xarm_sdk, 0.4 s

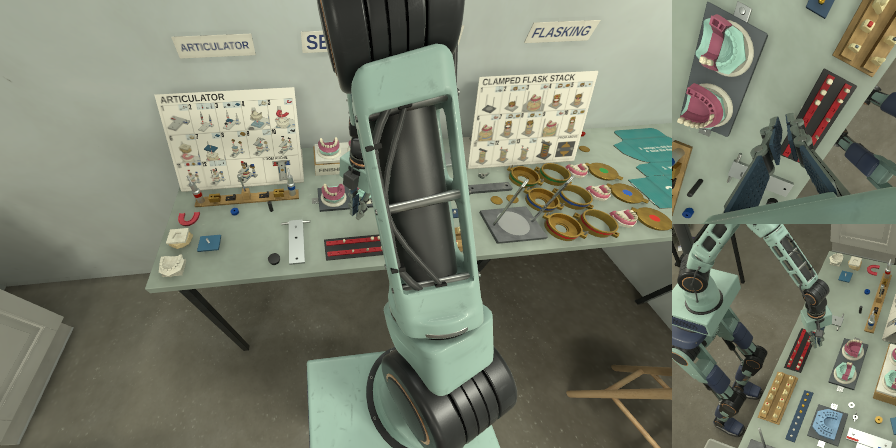R 489 12 88, 2 1 -100, -75 -66 -2, 10. Base. Camera -6 127 673, 61 -7 -79, -11 -99 0
arm.set_servo_cartesian([488.5, 11.7, 87.9, -179.0, -0.2, -48.8])
arm.set_gripper_position(63)
base.move(0.0, 0.0, 0.0)

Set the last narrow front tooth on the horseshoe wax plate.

arm.set_servo_cartesian([413.9, 25.6, 60.0, -179.6, 0.4, -82.2])
base.move(-0.1, -0.2, 0.0)
